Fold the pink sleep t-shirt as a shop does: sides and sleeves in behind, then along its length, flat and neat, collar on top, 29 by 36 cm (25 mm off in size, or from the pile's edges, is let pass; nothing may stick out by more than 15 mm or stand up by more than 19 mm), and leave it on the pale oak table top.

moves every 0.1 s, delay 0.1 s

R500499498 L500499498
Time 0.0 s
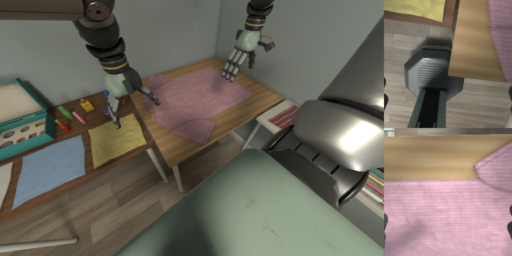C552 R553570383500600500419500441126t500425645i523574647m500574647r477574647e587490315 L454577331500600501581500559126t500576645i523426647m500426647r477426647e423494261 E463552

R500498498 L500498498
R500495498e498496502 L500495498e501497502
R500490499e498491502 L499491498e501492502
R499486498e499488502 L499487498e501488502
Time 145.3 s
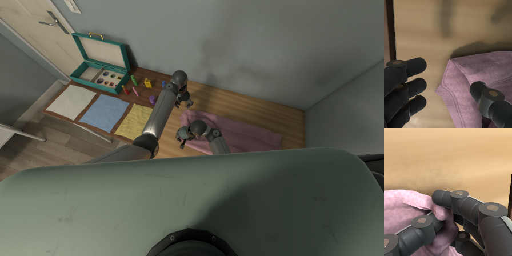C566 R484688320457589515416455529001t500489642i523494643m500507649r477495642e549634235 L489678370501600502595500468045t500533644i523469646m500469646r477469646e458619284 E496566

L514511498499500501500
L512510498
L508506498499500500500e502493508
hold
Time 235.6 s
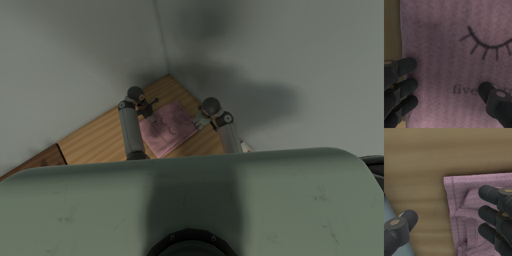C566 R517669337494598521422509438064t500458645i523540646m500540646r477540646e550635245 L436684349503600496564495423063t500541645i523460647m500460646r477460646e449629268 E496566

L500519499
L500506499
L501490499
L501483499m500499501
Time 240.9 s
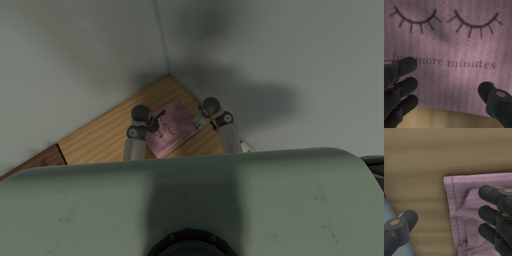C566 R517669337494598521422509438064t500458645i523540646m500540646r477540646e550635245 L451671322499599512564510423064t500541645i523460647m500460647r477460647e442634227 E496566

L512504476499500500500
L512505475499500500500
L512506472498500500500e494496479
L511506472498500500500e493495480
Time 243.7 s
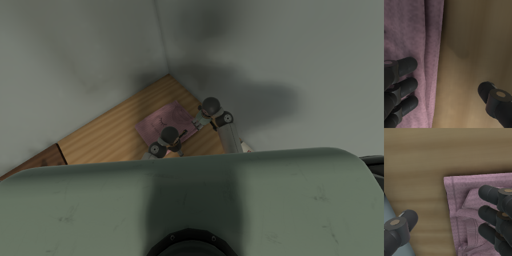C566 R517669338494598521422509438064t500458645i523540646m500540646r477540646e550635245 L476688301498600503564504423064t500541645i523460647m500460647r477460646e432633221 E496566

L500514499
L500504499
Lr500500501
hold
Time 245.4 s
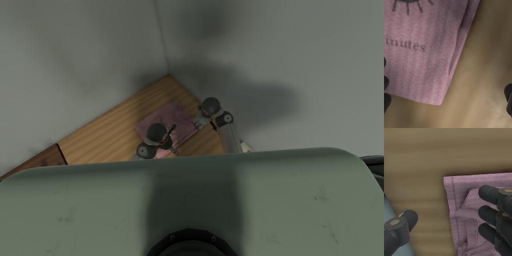C566 R517669338494598521422509438064t500458645i523540646m500540646r477540646e550635245 L465673301498600507578506438126t500572645i523428647m500428647r477429647e432632215 E496566

L474491500503486499500
L475492500502486499500
L475493500502486499500
L474493500502486499500
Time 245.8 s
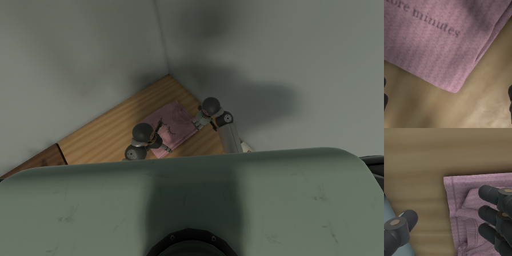C566 R517669338494598521422509438064t500458645i523540646m500540646r477540646e550635245 L453669302498599510590506457126t500575645i523426647m500426647r477426647e432630210 E496566

L473493499503486498500
L472494499503486498500
L472495499502486498500
L472495500502486498500
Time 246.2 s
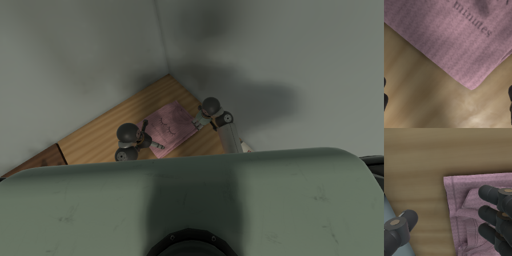C566 R517669338494598521422509438064t500458645i523540646m500540646r477540646e550635245 L440666302499599514598504480126t500576645i523426647m500426647r477426647e439629206 E496566

L472495500502486498500
L472496500503486498500
L474497501502487499500
L475497501502487499500
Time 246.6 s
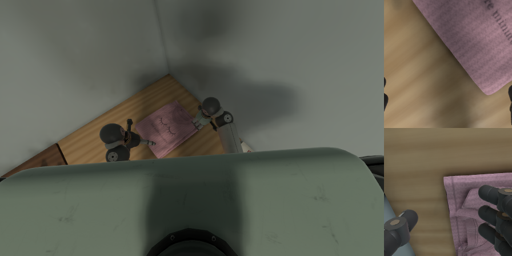C566 R517669338494598521422509438064t500458645i523540646m500540646r477540646e550635245 L428665303500599517600500501126t500576645i523426647m500426647r477426647e446630208 E496566

L474497501502487498500
L477498501501489498500
L478498501501489498500
L478498501502489498500
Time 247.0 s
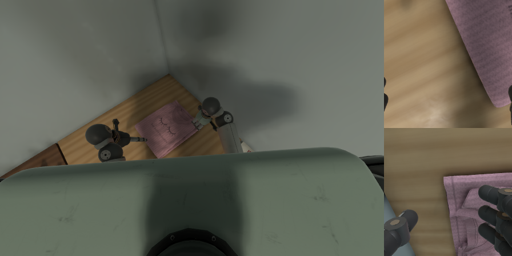C566 R517669338494598521422509438064t500458645i523540646m500540646r477540646e550635245 L417664304500598519598496519126t500576645i523426647m500426647r477426647e451631214 E496566

L479498501502490497500
L480498501502491497500
L481499502502492498500
L482499502501492498500
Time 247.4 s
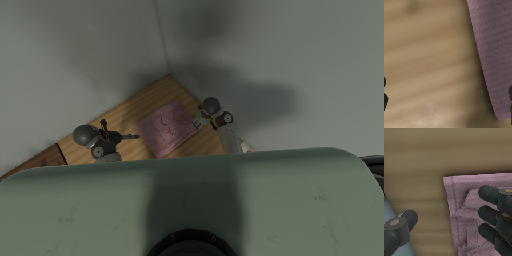C566 R517669338494598521422509438064t500458645i523540646m500540646r477540646e550635245 L408663305502598522594491533126t500576645i523426647m500426647r477426647e454632220 E496566

L484499501501492498500
L486499501502494498500
L492499500501497499500
hold
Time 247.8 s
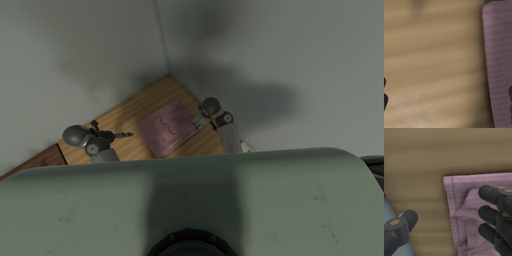C566 R517669338494598521422509438064t500458645i523540646m500540646r477540646e551635245 L401663306503597525589486543126t500576645i523426647m500426647r477426647e455633227 E496566

hold
hold
hold
Re508501500
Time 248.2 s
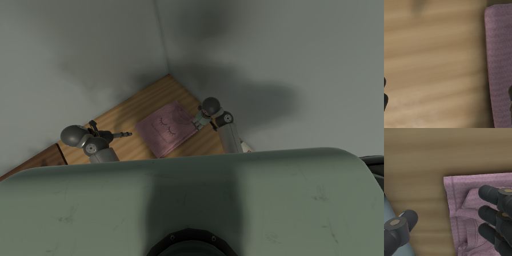C566 R517669338494598521422509438064t500458645i523540646m500540646r477540646e550635245 L400663306503597524589487543126t500576645i523426647m500426647r477426647e454633227 E496566

Re513501500 Le503500502
Re513501500
Re512501501
Re512501502
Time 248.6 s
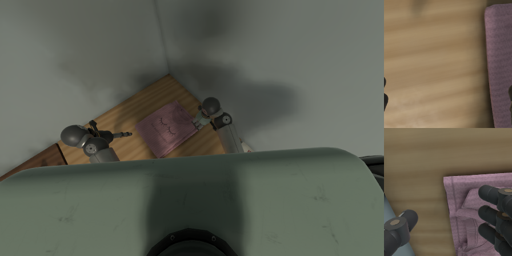C566 R517669337494598521422508438064t500458645i523540646m500540646r477540646e556635245 L400663306503597524589487543126t500576645i523426647m500426647r477426647e455633228 E496566

Rt500498500i500502500m500502500r500501500e511500502
R501497498501500501500t500495500i500505500m500505500r500505500
R503495497t500491500i500509500m500509500r500508500
R503494496502500502500t500489500i500511500m500511500r500511500
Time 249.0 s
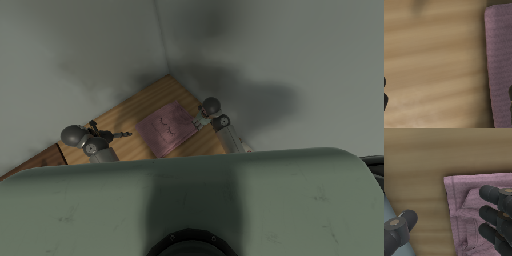C566 R517668337493597522422508438069t500456645i523542646m500543646r477543646e558635245 L400663306503597524589487543126t500576645i523426647m500426647r477426647e455633227 E496566

R504493496502500502500t500488500i500512500m500512500r500512500
R505492495502500502500t500487500i500512500m500512500r500512500
R505491495502500502500t500488500i500512500m500512500r500512500
R505490495502500502500t500487500i500512500m500512500r500512500
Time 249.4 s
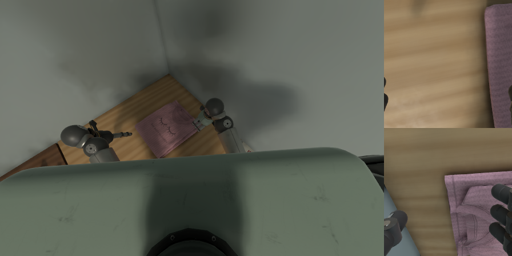C566 R519666336491597524422508438092t500445645i523555647m500555646r477555646e558635242 L400663306503597524589487543126t500576645i523426647m500426647r477426647e455633228 E496566

R505491494502500502500t500488500i500512500m500511500r500512500
R505491494503500502500t500487500i500510500m500510500r500507501
R506490494503500502500t500492500r500508500
R505490495502500502500i500504500m500505500
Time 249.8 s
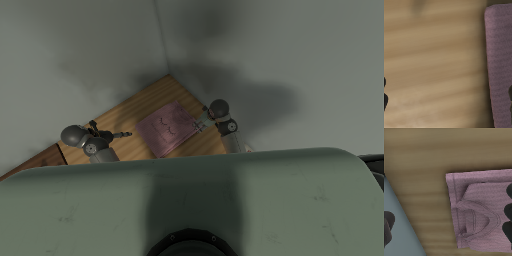C566 R521662334487595528422508438121t500431645i523569647m500569647r477569647e557635236 L400663306503597524589487543126t500576645i523426647m500426647r477426647e455633228 E496566

R504492495502500502500t500497500
R505492496502500502500i500502500
R505493496502500502500
R504494496e496499493
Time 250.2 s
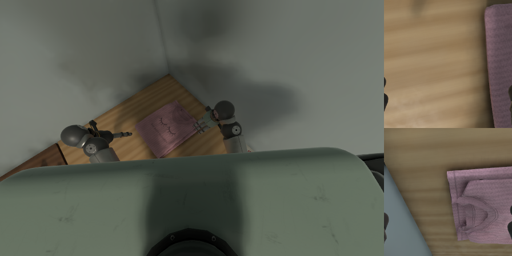C566 R522658332484594531422507438126t500425645i523574647m500574646r477574647e554634232 L400663306503597524589487543126t500576645i523426647m500426647r477426647e455633228 E496566

R502495496501500501500e498499496
R501496498e499500497
R501498499e499500499
hold
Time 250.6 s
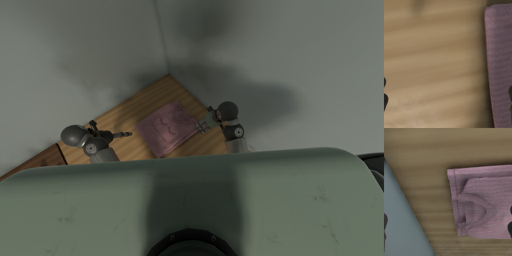C566 R523656331483593532422507438126t500424645i523574647m500574646r477574647e552633230 L400663306503597524589487543126t500576645i523426647m500426647r477426647e455633228 E496566

hold
hold
hold
hold
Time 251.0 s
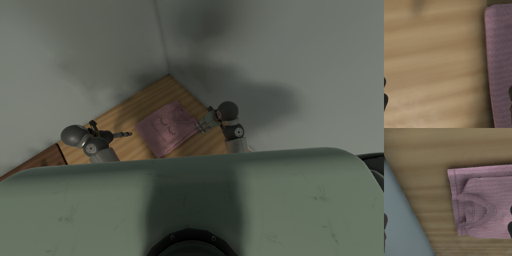C566 R524656331483593532422507438126t500424645i523574647m500574646r477574647e552633229 L400663306503597524589487543126t500576645i523426647m500426647r477426647e455633228 E496566

hold
hold
hold
hold
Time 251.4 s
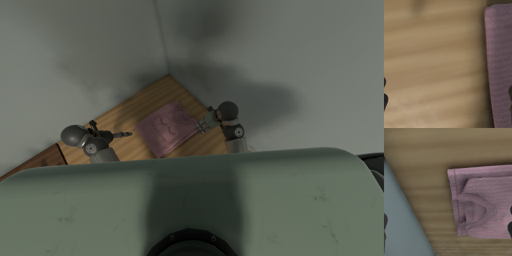C566 R523656331483593532422507438126t500424645i523574647m500574646r477574647e552633230 L400663306503597524589487543126t500576645i523426647m500426647r477426647e455633228 E496566

done
